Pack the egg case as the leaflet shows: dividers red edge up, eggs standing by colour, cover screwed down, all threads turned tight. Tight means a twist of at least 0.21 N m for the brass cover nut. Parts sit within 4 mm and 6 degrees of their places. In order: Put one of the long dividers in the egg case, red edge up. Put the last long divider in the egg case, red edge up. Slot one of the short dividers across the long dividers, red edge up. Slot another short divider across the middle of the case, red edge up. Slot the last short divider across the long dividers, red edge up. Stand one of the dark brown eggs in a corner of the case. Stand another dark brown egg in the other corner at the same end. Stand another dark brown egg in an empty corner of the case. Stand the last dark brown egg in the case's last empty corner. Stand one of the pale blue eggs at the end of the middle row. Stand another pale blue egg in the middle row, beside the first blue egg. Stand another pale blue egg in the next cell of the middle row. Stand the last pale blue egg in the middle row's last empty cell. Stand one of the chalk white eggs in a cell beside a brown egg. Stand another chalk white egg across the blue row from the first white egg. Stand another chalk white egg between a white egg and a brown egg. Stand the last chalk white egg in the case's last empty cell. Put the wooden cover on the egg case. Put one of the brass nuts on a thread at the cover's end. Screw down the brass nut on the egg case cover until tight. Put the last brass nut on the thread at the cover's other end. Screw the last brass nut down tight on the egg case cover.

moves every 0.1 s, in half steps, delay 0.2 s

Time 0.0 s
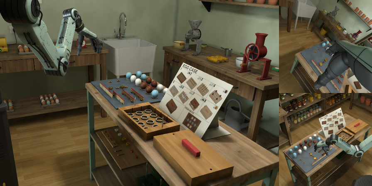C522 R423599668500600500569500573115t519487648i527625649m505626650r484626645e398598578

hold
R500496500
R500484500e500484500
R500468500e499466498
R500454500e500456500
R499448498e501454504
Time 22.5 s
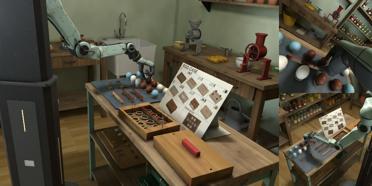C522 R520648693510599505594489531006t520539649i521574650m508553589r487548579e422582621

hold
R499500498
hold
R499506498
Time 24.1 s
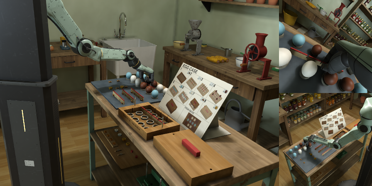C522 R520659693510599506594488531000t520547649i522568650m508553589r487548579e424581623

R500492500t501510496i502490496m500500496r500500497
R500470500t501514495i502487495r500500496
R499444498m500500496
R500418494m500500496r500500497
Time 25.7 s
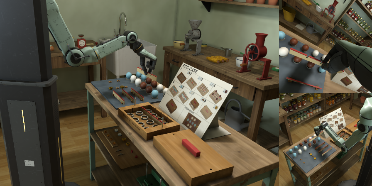C522 R518626648499600501595500532000t519548648i522566650m508554575r486550568e415591600

R498502392495500510500
R500500391494500508500
R498500392494500508500
R496500392495500510500
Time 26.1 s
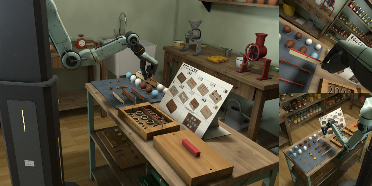C522 R517626624492600498594508532000t519548648i522566650m508554575r486552567e414592593

R498500394495500510500
R498500394494500508500
R498500394494500508500
R498500394495502510500
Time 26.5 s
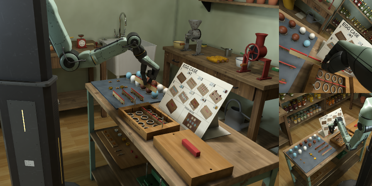C522 R516626600486599495594515532000t519548648i522566650m508554575r486552567e416592586

R496502394495500510500
R497510396493500513500
R499522402493500513500
R500548418
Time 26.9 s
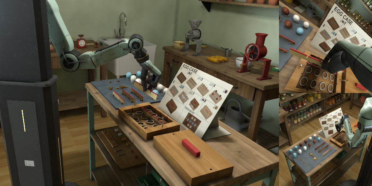C522 R515626577479597492592522531000t519548648i522566650m508554575r486552567e420590579

R498568440496500501500
R496574468
R498568488
R499552498
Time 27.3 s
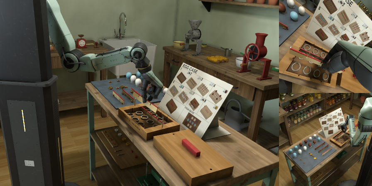C522 R514638560474596489591528531000t519548648i522566650m508554575r486552567e421589574

R501534502
R501516502
hold
hold
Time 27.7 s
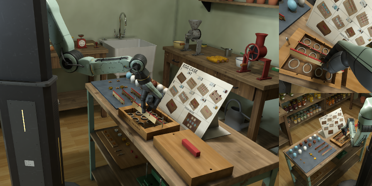C522 R514648559474596489591528530000t519548648i522566650m508554575r486552567e420590575

hold
hold
R499506503499500498500t503513496
R496512501501500496500
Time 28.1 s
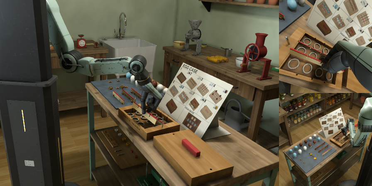C522 R514648559475596489591528530000t519548648i522566650m508554575r486552567e420590575

R496512501
R498508501
R500504500499502498500
R501504502501502496500
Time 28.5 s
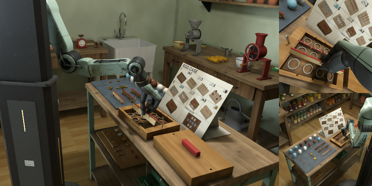C522 R514650560477597489592526530000t520549649i522566650m508554575r486552567e418590575

R499502504503502495500
R497500503503500497500
R497502503
R499504503502498499500
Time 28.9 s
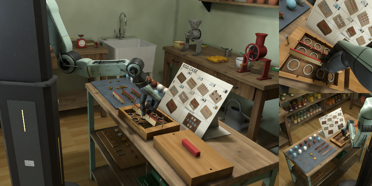C522 R514651560479597490593523530000t520549649i522566650m508554575r486552567e416591575

R501504502505498496500
R498504501510498491500
R493502498512498484500
R490502495512500479500
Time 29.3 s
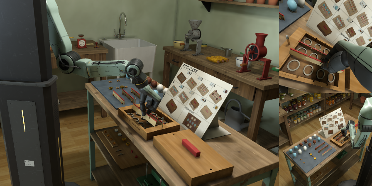C522 R514651560482598493593520532000t519549649i522566650m508554575r486552567e415592575

R490504495512500479500
R492506494512500479500
R492506496511500482500
R492504496508500485500
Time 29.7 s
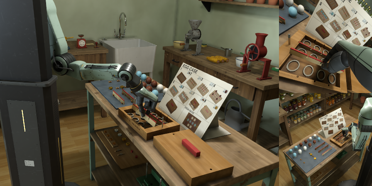C522 R513652559498600503594501533000t519549649i522566650m508554575r486552567e407594575

R495504497505500490500
hold
R498500501
hold
